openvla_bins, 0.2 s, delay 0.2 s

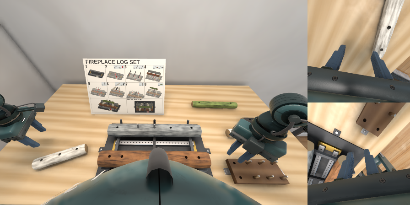R 276 176 385, -13 77 62, 69 52 -50, 24. L -464 137 461, 0 69 73, 27 70 -66, 58. Base. Head 2 46. Camera 527, 0 -70 -72

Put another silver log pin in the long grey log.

156 144 126 128 128 128 57 128 128 128 128 128 128 135 128 128 128 128 128
